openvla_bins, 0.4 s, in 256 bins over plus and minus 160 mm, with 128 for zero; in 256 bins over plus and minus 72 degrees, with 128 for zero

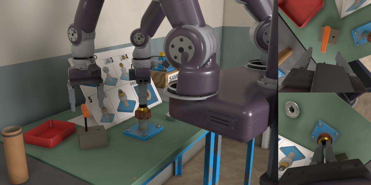R 13 27 1063, 3 96 29, 10 28 -95, 12. L -164 40 932, 3 96 29, 96 -11 27, 76. Base. Camera 456, -2 -96 -29

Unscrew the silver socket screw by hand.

128 128 128 125 47 103 21 128 128 128 128 128 128 207 128 128 128
